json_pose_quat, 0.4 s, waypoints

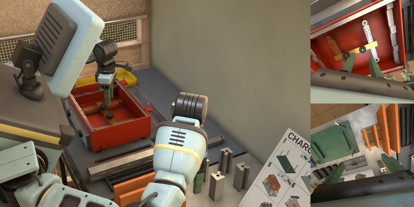R 477 -318 242, 0 0 -100, 0 100 0, 110. L 429 286 152, 1 0 -100, -48 -87 0, 41. Base. Camera 107 -1007 943, 32 79 -53, 93 -37 0
{"right": {"position": [0.477, -0.318, 0.242], "rotation": [0.000, 0.000, 1.000, 0.000], "gripper": 0.110}, "left": {"position": [0.429, 0.286, 0.152], "rotation": [0.001, -0.968, 0.250, -0.004], "gripper": 0.041}, "base": [0.000, 0.000, 0.000]}

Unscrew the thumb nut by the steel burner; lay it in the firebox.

{"left": {"position": [0.426, 0.284, 0.077]}}
